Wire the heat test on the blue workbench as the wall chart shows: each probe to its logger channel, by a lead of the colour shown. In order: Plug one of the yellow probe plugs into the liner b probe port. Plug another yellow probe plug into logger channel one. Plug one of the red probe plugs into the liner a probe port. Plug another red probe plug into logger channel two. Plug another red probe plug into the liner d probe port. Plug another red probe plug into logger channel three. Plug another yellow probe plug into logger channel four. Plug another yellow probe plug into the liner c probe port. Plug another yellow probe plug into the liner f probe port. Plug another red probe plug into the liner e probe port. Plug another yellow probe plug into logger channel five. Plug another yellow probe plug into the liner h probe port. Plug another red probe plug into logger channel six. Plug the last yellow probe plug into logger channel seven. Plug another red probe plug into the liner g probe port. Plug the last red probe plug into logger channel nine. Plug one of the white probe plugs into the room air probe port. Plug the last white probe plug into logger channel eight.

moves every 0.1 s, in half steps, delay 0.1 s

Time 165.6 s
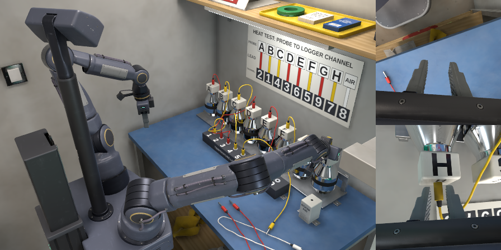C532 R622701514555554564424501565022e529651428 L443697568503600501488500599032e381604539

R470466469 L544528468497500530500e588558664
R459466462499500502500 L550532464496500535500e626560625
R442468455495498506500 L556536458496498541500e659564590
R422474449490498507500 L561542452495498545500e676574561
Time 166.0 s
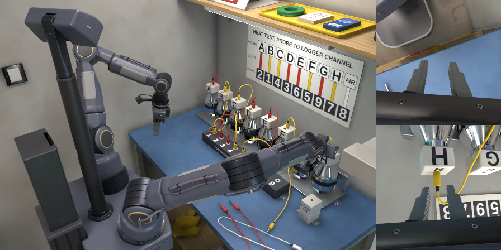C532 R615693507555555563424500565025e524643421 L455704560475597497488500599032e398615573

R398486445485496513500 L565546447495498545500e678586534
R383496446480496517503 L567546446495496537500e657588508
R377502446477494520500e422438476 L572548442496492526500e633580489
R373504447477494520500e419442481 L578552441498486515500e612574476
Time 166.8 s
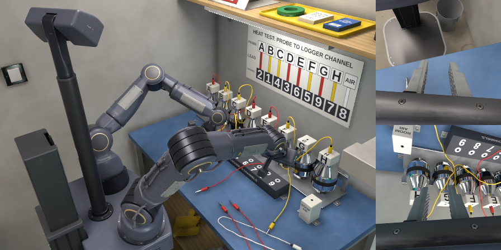C532 R568691484537580547421501561028e489615411 L487725536440579485474499597032e456647575

R370504445476494518500 L565558453498482501500
R370502445477494520503 L546558467497486503500
R372502445477494520500 L524558484495490504500
R375502446476494518504 L508550493495494504500
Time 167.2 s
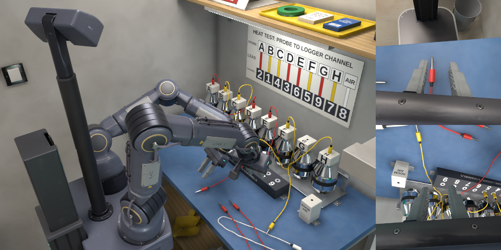C532 R542692473525591534419501558028e465604420 L501737526440577477462498593032e469660566

R376502450476496518500 L500536500497496503500
R390502454480496517500 L498522501499498502500
R416502465485496513500e431506534
R447500478490498507500
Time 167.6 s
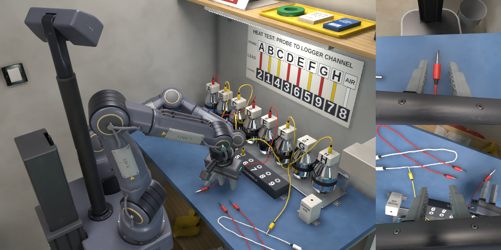C532 R517693462513597519417500556032e441602432 L502745525438574473460499592032e472668565

R476500491495498504500
hold
hold
hold
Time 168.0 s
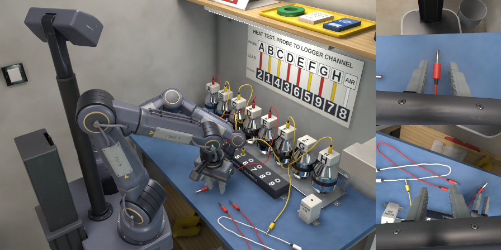C532 R511693459510598515416500555032e435603435 L502746525438574473460499591032e472668565

L498512501500500500496
L498524501500498500494
L498532501e504528505
L500532500
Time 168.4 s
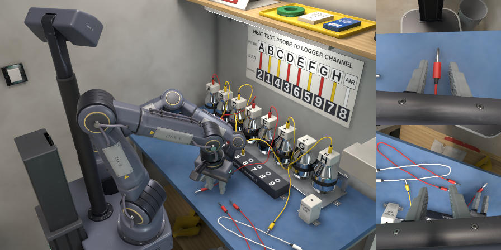C532 R511693459510598515416500555032e435603435 L502748525438574473459499591032e472669565

L498526501499500498500
L498518501
hold
hold
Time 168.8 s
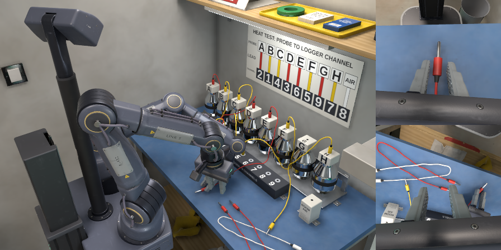C532 R511693459510598515416500555032e435603435 L502754526439574473459500591026e473674565

hold
L498498499500500500475
hold
hold
L498500501
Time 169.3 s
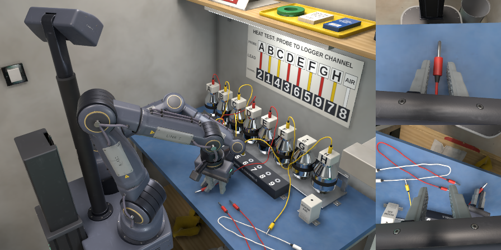C532 R511693459510598515416500555032e435603435 L502754525439574473459500591019e473674565

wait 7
L498500501
hold
hold
L498488501501500496500
L498472501504500493500
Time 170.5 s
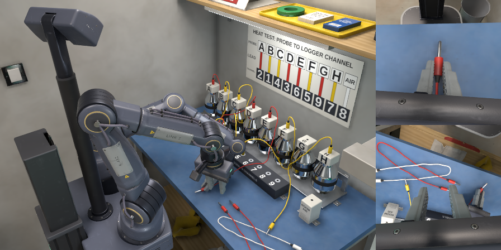C532 R511693459510598515416500555032e435603435 L502754525439574473459500591013e473674565

L499446502508498485500
L506426505510498478500
L523412514514498471500
L542412523516496464500
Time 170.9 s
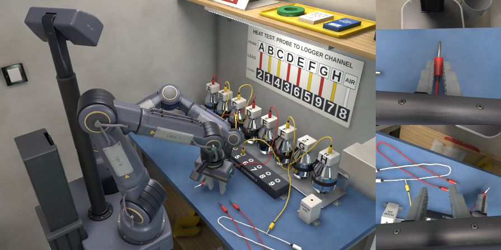C532 R511693459510598515416500555032e435603435 L503744526447582476458500591013e469662568

L560410534520496456500e458420500
L574408544523496451500
L580408549525496451500
L582410548525496451500
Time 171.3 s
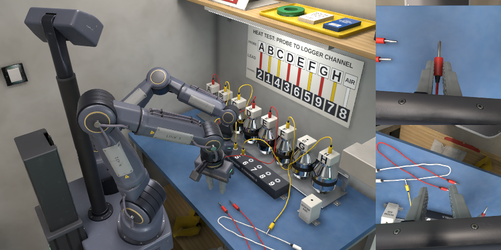C532 R511693459509598515416500555032e435603435 L515725533476596488455500589013e460644567

L582410548527494450500
L579414547527494450500
L579436547527496452500e479470487
L579466547529496451500e490484488
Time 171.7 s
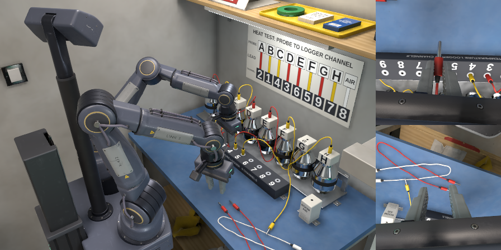C532 R511693459510598515416500555032e435603435 L533707544512599506452500588013e453632563

L579508547529494451500
L577542546527496452500
L564564539525498457500
L549572529520498463500
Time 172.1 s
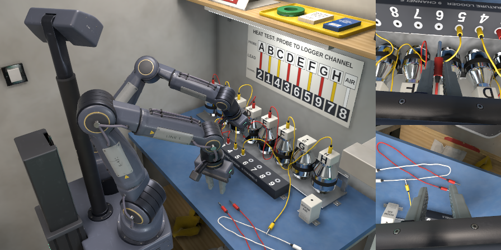C532 R511693459510598515416500555032e435603435 L550706554544586527449499586013e453630560

L525574513515498474500e536522472
L504574501510500484500
L495570497505500490500
L493558498502500493500
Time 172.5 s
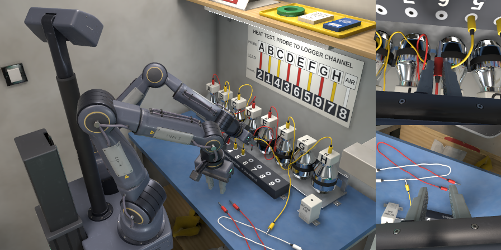C532 R511693459510598515416500555032e435603435 L557721558559572537448500585013e460634554

L496538499
L496522501502498499500
hold
L498502499500500500500
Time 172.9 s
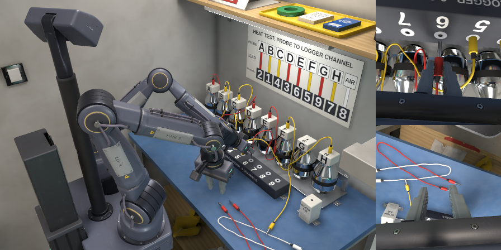C532 R511693459510598515416500555032e435603435 L557730558561569538447500585013e464638552

hold
hold
hold
L498502501
L498508501
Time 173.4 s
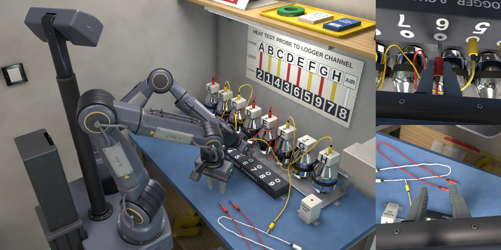C532 R511693459510598515416500555032e435603435 L557731557561569538447500585013e464638552

L496510501
L498508499
L498508499
L498510501
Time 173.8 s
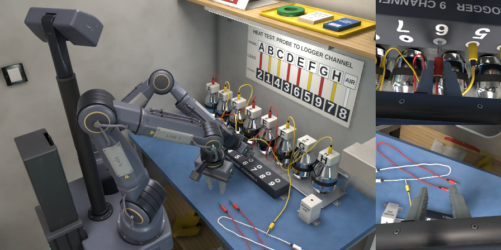C532 R511693459510598515416500555032e435603435 L556733557561569538447500585013e465639552

L498510501
L496510499
L496510499
L496512499
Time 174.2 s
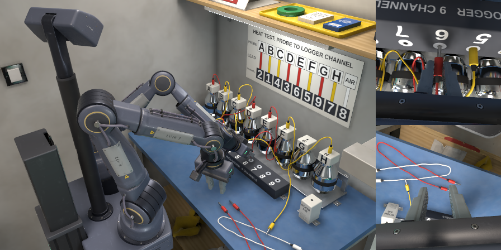C532 R511693459510598515416500555032e435603435 L557735557562569538447500585013e466641552

L496514499
L496516499
L496516499
L496516499
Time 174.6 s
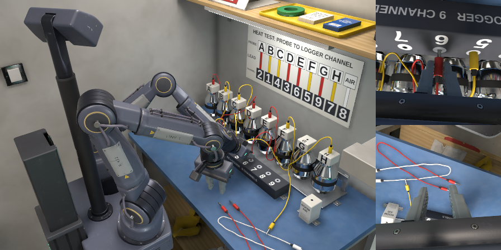C532 R511693459510598515416500555032e435603435 L557737557562568539447500585013e467642552

L496520499
L496526499
L496530499
L496530501
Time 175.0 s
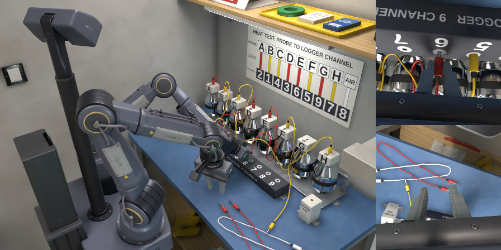C532 R510693459510598515416500555032e436603435 L556738557563568539447500585013e467643552

L496526501
L496522501
L496524501
L496528501
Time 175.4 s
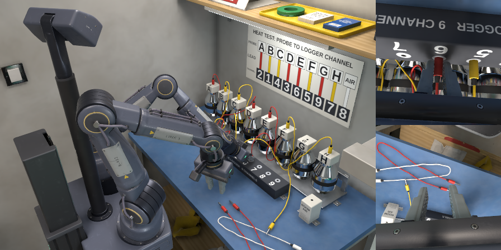C532 R511693459510598515416500555032e436603435 L556740557563568539447500585013e468644552

L496530501
hold
hold
L496516501499500502512
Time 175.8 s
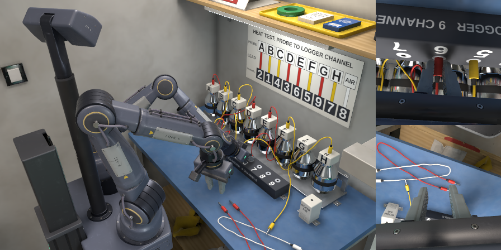C532 R510693459510598515416500555032e436603435 L556740557563567539447500585013e468644551

L496502501500500500500
L491492497
L483476491
L466456479
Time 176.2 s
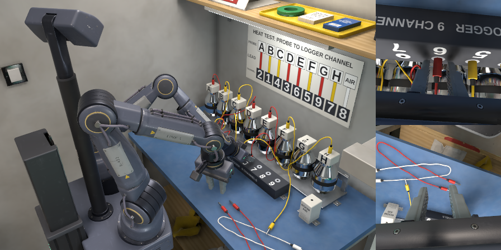C532 R511693459509598515416500555032e436603435 L555739557563567539447500585025e468644551

L452446473
L439442477499502502500
L425444487496504507500
L407452503493508512500
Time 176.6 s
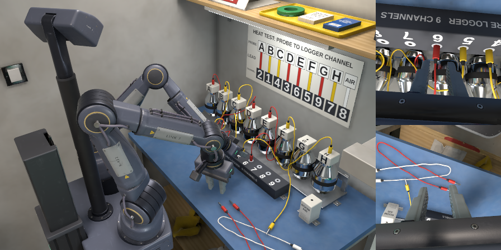C532 R511693459510598515416500555032e435603435 L545728552563568538448500585025e460633551

L390456515492512515503
L386464522491512517500
L380464524491512519500
L382464524491514519500
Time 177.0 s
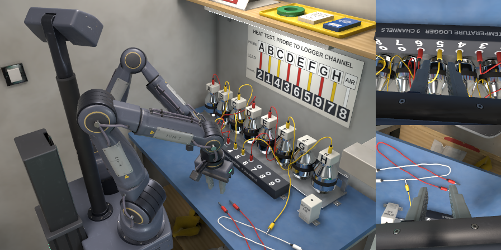C532 R511693459509598515416500555032e436603435 L522719555557577529455500589025e441619557

L378462525489514520500
L380464524491514519500
L380464524492514521500
L380464524492514521500
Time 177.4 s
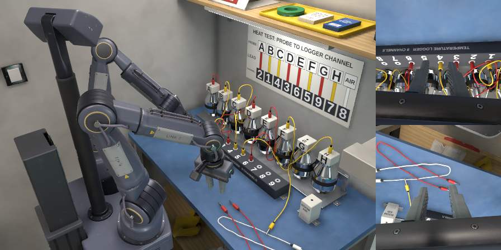C532 R511693459509598515416500555032e436603435 L497712560549585518465500594028e415610561

L380464524494514521503
L382464524494514521500
L382464524494514523500
L379462522494514523500
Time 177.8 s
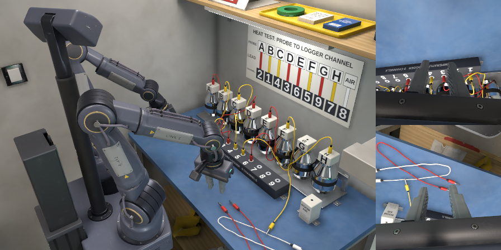C532 R511693459509598515416500555032e436603435 L471704566537593510474500597028e388606555

L383462521496514520504
L385464520496514520500
L393466520496512520500
L417474517496510516500
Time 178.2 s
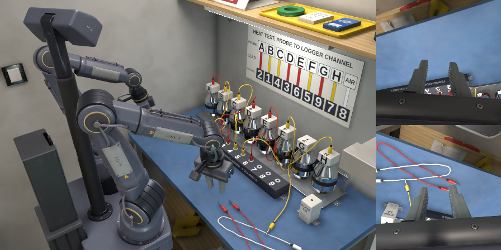C532 R511693459510598515416500555032e436603435 L447696570524597504484500599032e371606538

L445482513499506511500
L473492506500502506500
hold
hold
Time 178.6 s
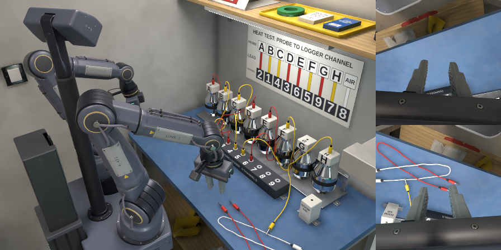C532 R510693459510598515416500555032e436603435 L437693572518598502488500599032e365608531

hold
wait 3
L502498499
hold
L500500500
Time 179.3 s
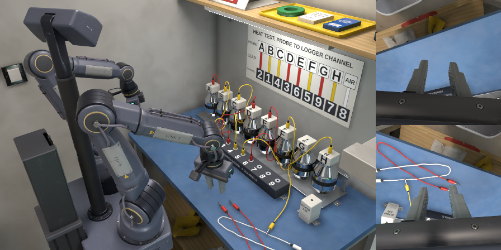C532 R511693459510598515416500555032e436603435 L437693572517598502488500599032e366608531

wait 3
R504498499501500502500
R508496500501498504500e517498487
R511494501499496504500e527498477
R515492500500496506500e534498473
